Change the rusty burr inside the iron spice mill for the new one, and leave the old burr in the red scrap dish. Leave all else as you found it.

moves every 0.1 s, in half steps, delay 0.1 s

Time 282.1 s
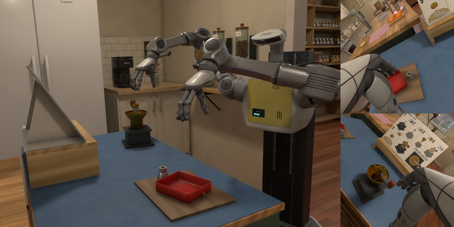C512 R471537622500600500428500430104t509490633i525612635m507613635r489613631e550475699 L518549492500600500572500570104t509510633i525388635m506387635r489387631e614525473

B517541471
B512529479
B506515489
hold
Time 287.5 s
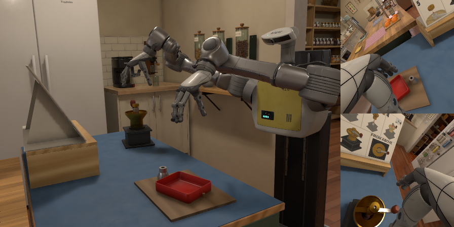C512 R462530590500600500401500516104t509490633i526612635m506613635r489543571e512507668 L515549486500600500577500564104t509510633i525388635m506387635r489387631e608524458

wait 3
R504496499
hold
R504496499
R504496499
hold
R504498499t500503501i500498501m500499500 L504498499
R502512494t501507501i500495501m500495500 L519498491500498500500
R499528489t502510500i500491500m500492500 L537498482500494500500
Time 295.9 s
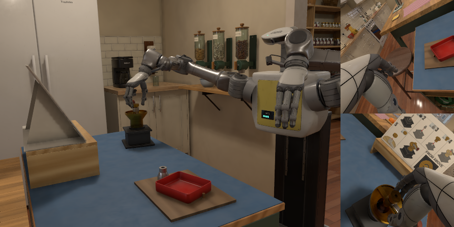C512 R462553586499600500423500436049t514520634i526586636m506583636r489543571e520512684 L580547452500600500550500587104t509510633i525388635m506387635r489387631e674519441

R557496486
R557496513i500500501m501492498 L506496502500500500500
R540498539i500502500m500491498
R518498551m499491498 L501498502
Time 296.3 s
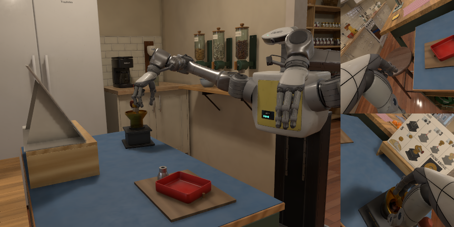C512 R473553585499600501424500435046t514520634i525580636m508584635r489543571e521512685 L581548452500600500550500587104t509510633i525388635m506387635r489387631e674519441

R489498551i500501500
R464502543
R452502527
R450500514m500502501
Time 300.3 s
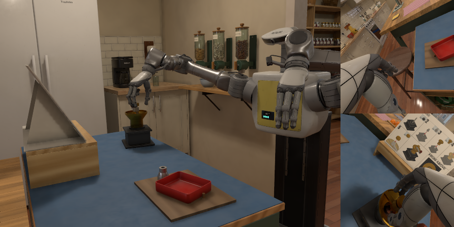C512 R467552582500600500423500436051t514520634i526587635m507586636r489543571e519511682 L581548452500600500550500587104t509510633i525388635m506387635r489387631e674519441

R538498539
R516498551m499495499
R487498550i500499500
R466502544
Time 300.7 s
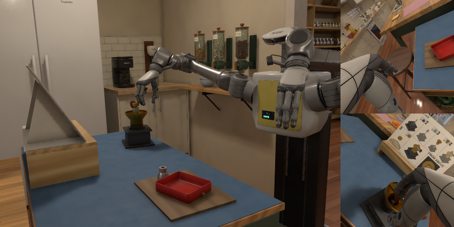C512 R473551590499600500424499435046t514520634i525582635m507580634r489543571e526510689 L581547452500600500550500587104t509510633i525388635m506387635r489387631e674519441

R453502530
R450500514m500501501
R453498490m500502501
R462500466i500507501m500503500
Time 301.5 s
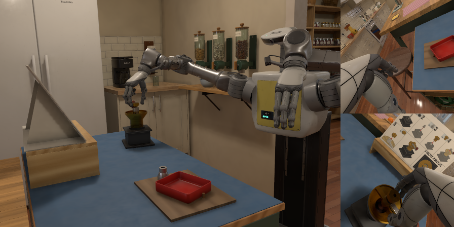C512 R462552586500600500423501436049t514520634i526587636m506582635r489543571e520512684 L580548452500600500550500587104t509510633i525388635m506387635r489387631e674519441

R558494488i500497500
R555498517i500495500m501493499
R538498539m500493499
R516498551m500493499
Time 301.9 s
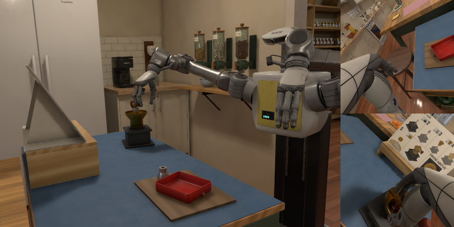C512 R473552585500600500424500435048t514520634i526583636m507583635r489543571e522511685 L581548452500600500550500587104t509510633i525388635m506387635r489387631e674519441

R489498549m499496499
R466500544i500499500
R451502531m499500500
R447502515m499502501
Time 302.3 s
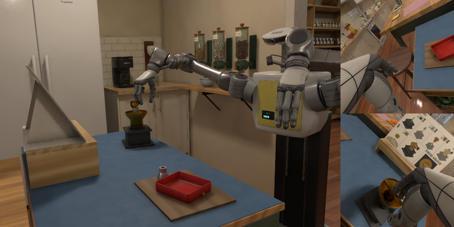C512 R469551595500600500424500435044t514520634i526581636m507578634r489543571e528510691 L581548452500600500550500587104t509510633i525388635m506387635r489387631e674519441

R453500490m500503501
R463500464i500508500
R490500449i501512501m500502500e464502462
R520500441i502514501
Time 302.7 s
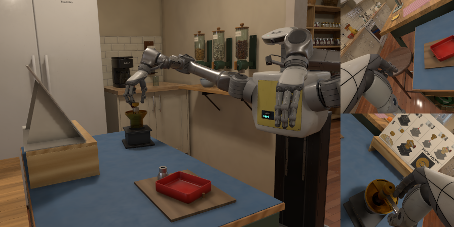C512 R459552593500600500423500436043t514520634i524577635m507581635r489543571e523512687 L580547453500600500550500587104t509510633i525388635m506387635r489387631e674519441

R545496449i502504500m500501500
R544496465i501500500
R503496489i500497500
R463498505i500495500m500495499
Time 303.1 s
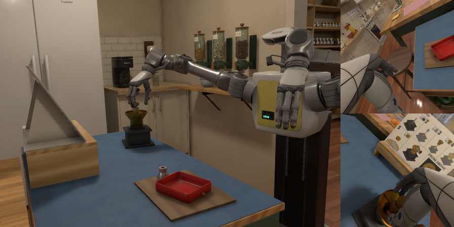C512 R466552582500600501424500436050t514520634i526586635m507585636r489543571e519511682 L581548452500600500550500587104t509510633i525388635m506387635r489387631e674519441

R462500507m500495499
Rm500498500
Rm500501500
R504494501
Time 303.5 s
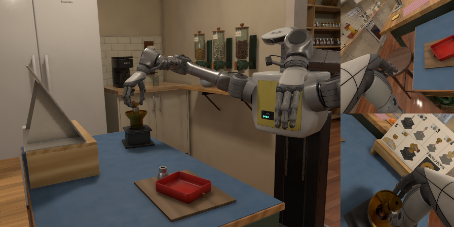C512 R460552584500600500424501436046t514520634i526582635m507580635r489543571e518512680 L580548452500600500550500587104t509510633i525388635m506387635r489387631e674519441

Rt500501500i500499500m500498500
Rt501504500i500495500m500494500
Rt501508500i500492500m500491500
Rt502510500i500490500m500490500
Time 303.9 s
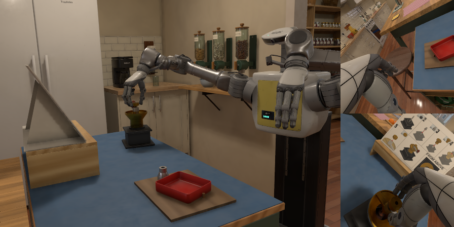C512 R460552584500600500423500436040t514522634i526579635m507577635r489543571e518512680 L580548452500600500550500587104t509510633i525388635m506387635r489387631e674519441

Rt502510500i500489500m500489500
Rt501509500i500493500m500495500
Rt499497500i500498500m500501500
Rt500504499i499498499m500496498
Rt501510497i499496498m500493497r500501497
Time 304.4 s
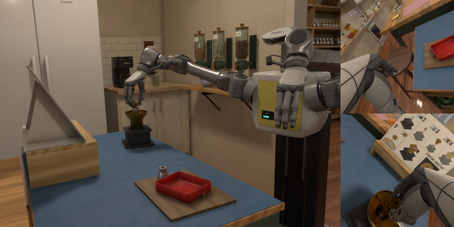C512 R460551584500600500423500436027t515528634i526570636m507572636r489543571e518512680 L580548452500600500550500587104t509510633i525388635m506387635r489387631e674519441

Rt501510498r500500497
Rt501509498r500500497
R504494501t500508498r500500497
R504490501t500508498r500500497
Rt500509498i499495499r500501497
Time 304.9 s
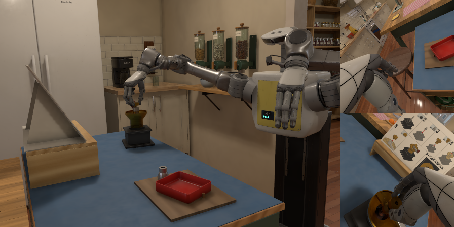C512 R460552584500600500423500436025t515529634i526570635m507570635r489544567e518512680 L580548452500600500550500587104t509510633i525388635m506387635r489387631e674519441

R504490501t501511498m499493498r500501497
Rt501512497i499494499m499492497r500501497
Rt501513497r500501497
R502494499t500508498i499496499m500494498
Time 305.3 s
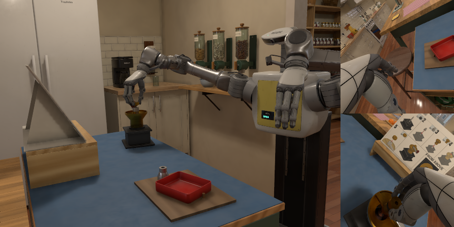C512 R460550584500600500423500436024t515529634i526570635m506570636r489545563e518512680 L580547452500600500550500587104t509510633i525388635m506387635r489387631e674519441

R505478497t500509498i499495499r500501498
R513460491t500508498i499496499r500501499
R538470465t500509498
R562496439t500509498
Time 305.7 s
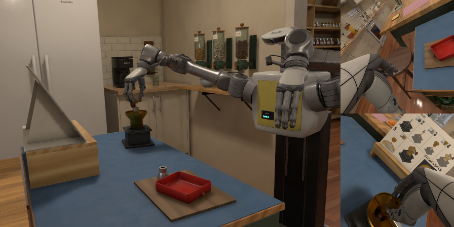C512 R461546583500600500423500436025t515529634i526569635m506570636r489546560e517511680 L580548452500600500550500587104t509510633i525388635m506387635r489387631e674519441

R567534432t500511497i499495498
R560564439t500513496i499494498m500493497e476510470
R556582448t500513496
R552586451t500513497
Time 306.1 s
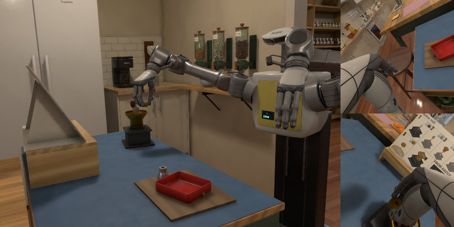C512 R473553570500600501423500436024t515529634i526569635m506570636r489546560e513512674 L580548452500600500550500587104t509510633i525388635m506387635r489387631e674519441

R552588453t500513497
R550588452t500513497
R550590452t500513497
R547590456t500513497
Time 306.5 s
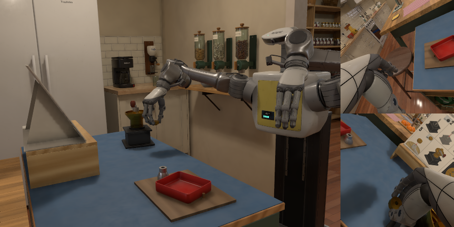C512 R484572559500600501423500436024t515529634i526569635m506570635r489546560e506519666 L580548452500600500550500587104t509510633i525388635m506387635r489387631e674519441

R534584471t500513497e475544459
R520576483t500513497
R511558493t500513497
R504540499t499509498i500497499m500495498
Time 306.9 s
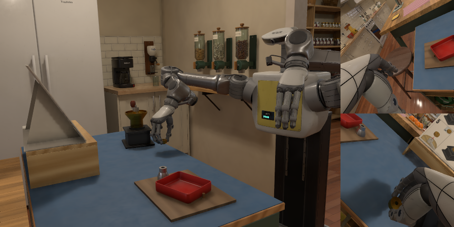C512 R491590552500600501423500436024t515529634i526569635m506570635r489546560e501528658 L580548452500600500550500587104t509510633i525388635m506387635r489387631e674519441

R501518502t499509498
Rt499509498
Rt499509498
Rt499509498
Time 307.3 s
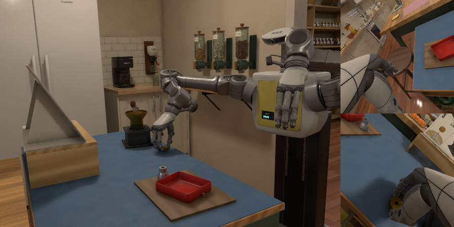C512 R491596552500600500423500436025t515529634i526569635m507570635r489546560e500532657 L580548452500600500550500587104t509510633i525388635m506387635r489387631e674519441

Rt499509498
Rt499509498
R499498502t499509498
Rt499509498
Rt499509498
Rt499509498
Rt499509498
Rt499509498
Rt500505499i499498500m500497499
Rt500501500i500499500m500499500
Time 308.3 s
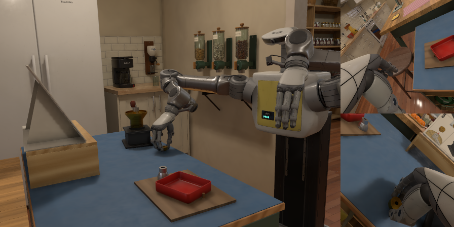C512 R491596552500600500423500436025t515529634i526569635m507570635r489546560e500532657 L580548452500600500550500587104t509510633i525388635m506387635r489387631e674519441

Rt500499500i500501500m500501500
hold
R502490501t500499500i500502500m500501500
R502478501m500501500
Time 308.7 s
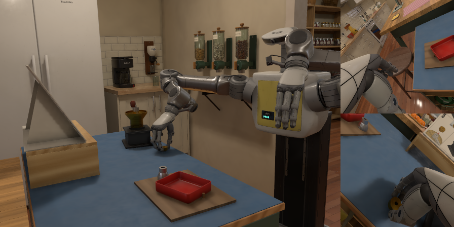C512 R491596552500600500423500436028t515527634i526571635m507571636r489546560e500532657 L580548452500600500550500587104t509510633i525388635m506387635r489387631e674519441

R499456504t499495500i500505500m500505500
R496434507i500506500m500507500r500498505
R484418518t499497500i500506500r500499506
R471412533r500499506
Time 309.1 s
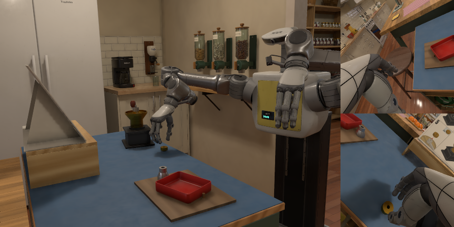C512 R490585553500600500424500436038t514523634i526576635m507577636r489545563e501527659 L580548452500600500550500587104t509510633i525388635m506387635r489387631e674519441

R462414543t500502500i500499500m500498500r500499506e530450540
R456416547500498500500
R454416547t500502500r500499503
R454416549r500500502
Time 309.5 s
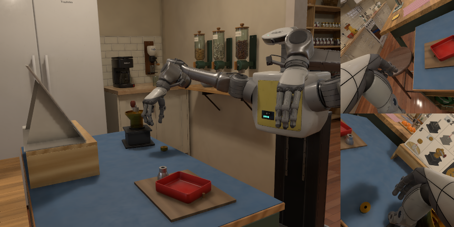C512 R481567562500600500424500435036t514524634i526576635m507576636r489544570e508517668 L581548452500600500550500587104t509510633i525388635m506387635r489387631e674519441

R454420549
R451426552
R445436558502498501500
R442452562
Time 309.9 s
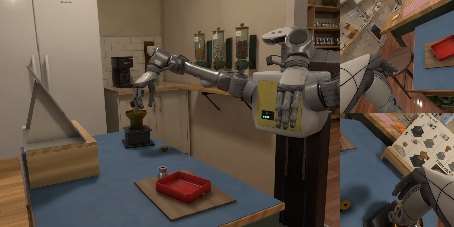C512 R471551573500600500424500435035t514525634i526576635m507576636r489544571e514512675 L580548452500600500550500587104t509510633i525388635m506387635r489387631e674519441

R447470557
R459484544
R475492528
hold
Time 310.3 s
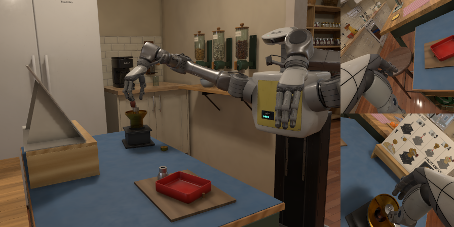C512 R460545584500600500425501434035t514525634i526576635m507576636r489544571e517511679 L580548452500600500550500587104t509510633i525388635m506387635r489387631e674519441

R499498502
hold
hold
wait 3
R504500499
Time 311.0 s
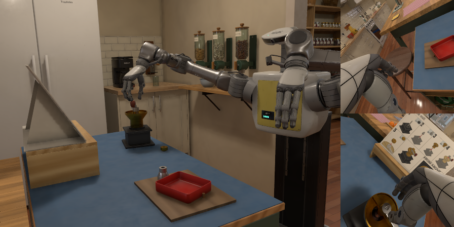C512 R459545584500600501425500434035t514525634i526576635m507576636r489544571e517511680 L580548452500600500550500587104t509510633i525388635m506387635r489387631e674519441

hold
hold
hold
R502512501500502500500
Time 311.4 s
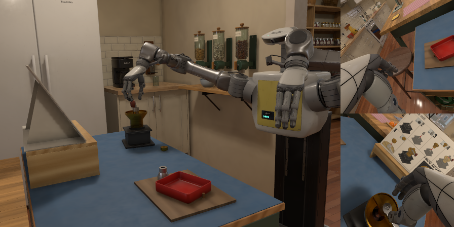C512 R459545584500600501425500434035t514525634i526576635m507576636r489544571e517511680 L580548452500600500550500587104t509510633i525388635m506387635r489387631e674519441

R502528501500504500500
R501540502
R504542501
R504536501
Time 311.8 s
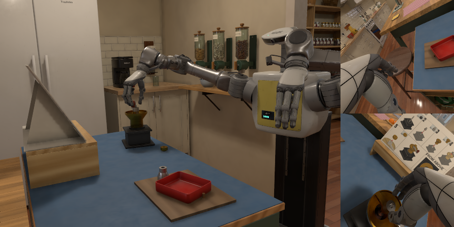C512 R459552584500600501424501435035t514525634i526576635m507576636r489544571e517512680 L580548452500600500550500587104t509510633i525388635m506387635r489387631e674519441

R502526501
R502512501
hold
hold
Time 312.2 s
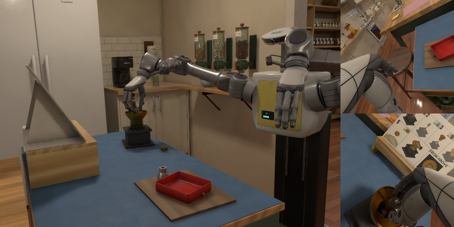C512 R459557584500600501424501435035t514525634i526576635m507576636r489544571e518513681 L580548452500600500550500587104t509510633i525388635m506387635r489387631e674519441

Rt500502500i499499500m500498500
R502498501t501505500i499495500m500494500
Rt501508500i500492500m500491500
Rt502510500i500490500m500494500
Rt501504500i500496500m500494500
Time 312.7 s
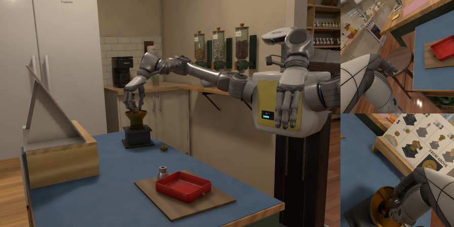C512 R459557584500600501424501435023t515531634i526570635m507569636r489544571e518513681 L580548452500600500550500587104t509510633i525388635m506387635r489387631e674519441

Rt500500499i500499500m500498499
Rt501508497i499496498m500495497r500500498
Rt501516495i499492497m500492496r500500497
Rt501515496m500493497r500500497
Rt501514496r500500497
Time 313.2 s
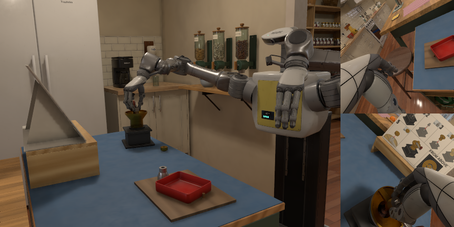C512 R459557584500600501424501435019t516533634i526568635m507567635r489544570e518513681 L580548452500600500550500587104t509510633i525388635m506387635r489387631e674519441

Rt501513496r500500497
R504490499t501513496r500500497
R504486499t501513496r500501497
Rt501514496i498492498r500501497
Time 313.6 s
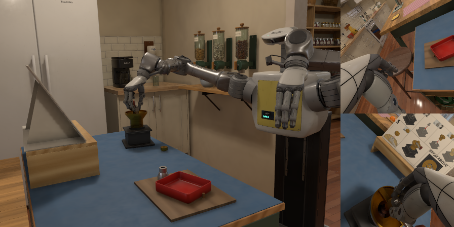C512 R459557584500600501424501436018t516534634i526569635m507566635r489544566e518513681 L580548452500600500550500587104t509510633i525388635m506387635r489387631e674519441

R502492499t501516495i498491497m500493497r500501497
Rt501518494i498490497m500492497r500501497
Rt501519494i498489497m500491497
R504492499t501520494r500501498
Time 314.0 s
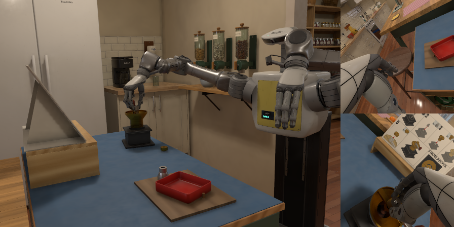C512 R459556584500600501424501436018t516534634i526568635m507566635r489545562e518513681 L580548452500600500550500587104t509510633i525388635m506387635r489387631e674519441

R504474499t501519494
R504456501t501519493r500501499
R502444507t501519493
R494444519500502500500t501519493
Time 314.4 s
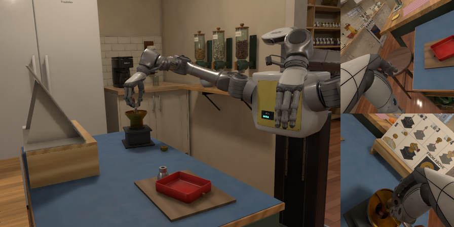C512 R459551585500600501424500435017t516534634i525568635m507566635r489546560e518512681 L580548452500600500550500587104t509510633i525388635m506387635r489387631e674519441

R481468549500504500500t501519493
R470502577500504500500t501519494
R471538581500504500500t501519494
R474564572500504500500t501519494
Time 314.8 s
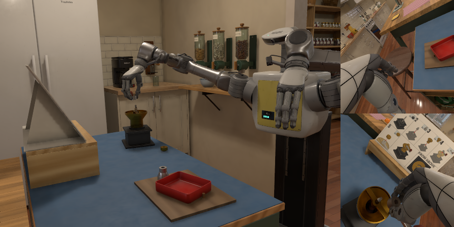C512 R455546594500600500422500437017t516534633i525568635m507566635r489547560e521511685 L580548452500600500550500587104t509510633i525388635m506387635r489387631e674519441

R477578562500506500500t501519493
R478582558t501519493m499492496
R480582559501504502500t501519493
R480580559501506502500t501519494
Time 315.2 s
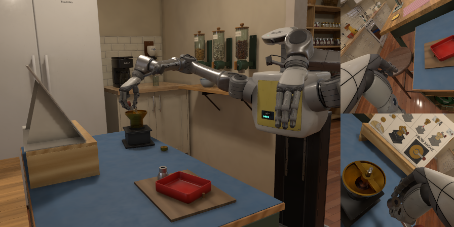C512 R450562608501600500420501440017t516534633i525568635m507566635r489547560e528512691 L580548452500600500550500587104t509510633i525388635m506387635r489387631e674519441

R481582555t500518494
R482582551500504500500t500518494
R487576536500504500500t500519494m500493497
R495564517501504502500t500519494
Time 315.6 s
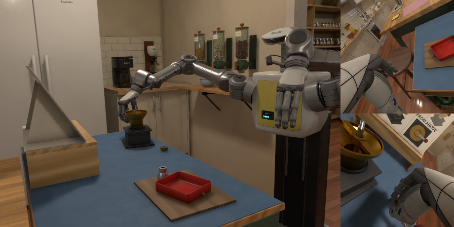C512 R445580620501600500418501442017t516534633i525568635m506565635r489547560e530513694 L580548452500600500550500587104t509510633i525388635m506387635r489387631e674519441

R500548506t500519494
R504536501t500519494
R504530499500500500500t500519494
R502526499t500519494
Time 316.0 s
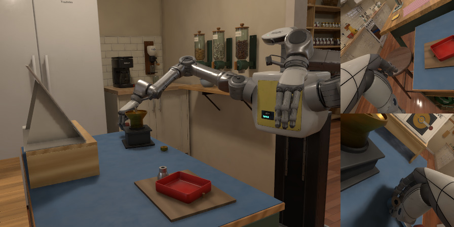C512 R444592623500600501417500444017t516534634i525568635m506565635r489547560e528515693 L580548452500600500550500587104t509510633i525388635m506387635r489387631e674519441

R502516501t500519494
Rt500518494i499488496
Rt500518494
Rt500518494i498488496
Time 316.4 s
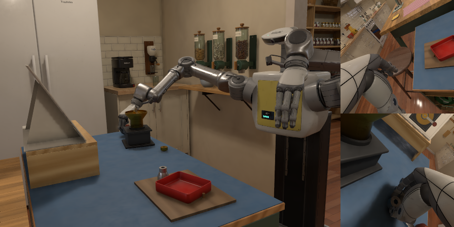C512 R444596622500600501417500444016t516534634i526569635m506565635r489547560e527516693 L580548452500600500550500587104t509510633i525388635m506387635r489387631e674519441

Rt500514495i498491497m500495498
Rt500505499i499497500m500499500
R502498499500498500500t500499500i500501500m500501500
hold
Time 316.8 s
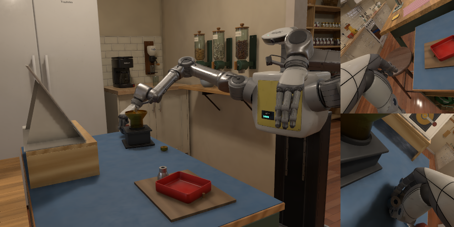C512 R444596622500600501418500443018t516534634i526569636m506565635r489547560e527516693 L580548452500600500550500587104t509510633i525388635m506387635r489387631e674519441

R502496501500502500500i500501500m500501500
R502484501t500499500i500501500m500501500
R502470499t500498500i500503500m500504500
R504448495500502500500t499493500i500506499m500508500r500499503
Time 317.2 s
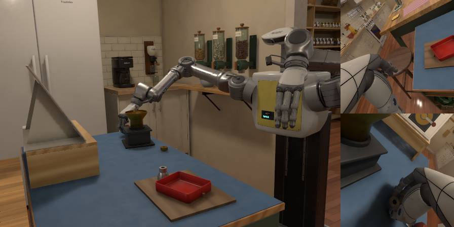C512 R444594622500600501417501444021t516532634i526571636m506567635r489547560e528516693 L580548452500600500550500587104t509510633i525388635m506387635r489387631e674519441

R507430492500506500500t499493500i500506499m500509500r500497506
R514418475500510500500i499504500m500507501r500497507
R519414458500514500500t500500501i499499500m500501500r500498507
R522416448500514500500t500501500m500499500r500500505
